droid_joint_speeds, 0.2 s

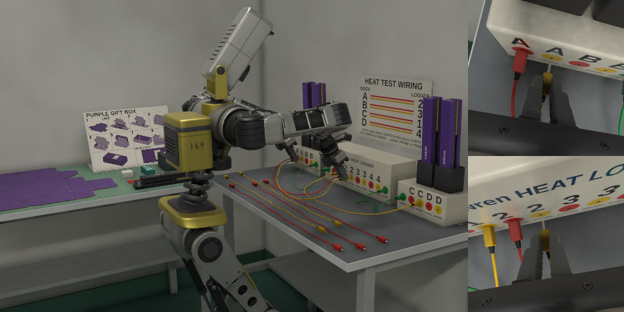R joints 94 3 -114 75 -112 61 -97, 570 23 865, 50 0 -86, 0 -100 0, 11. L joints 102 59 -124 87 -101 40 -144, 569 378 862, 50 0 -87, 1 -100 0, 11. Torso joints 378. Base. Camera -602 -1491 1401, 41 88 -23, 90 -43 -3

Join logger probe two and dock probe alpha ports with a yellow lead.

[-0.03, -0.04, 0.01, -0.16, 0.04, -0.03, -0.12, 1.00, -0.04, -0.09, 0.03, -0.14, 0.11, 0.00, -0.12, 1.00, 0.000, 0.000, 0.000, 0.00]
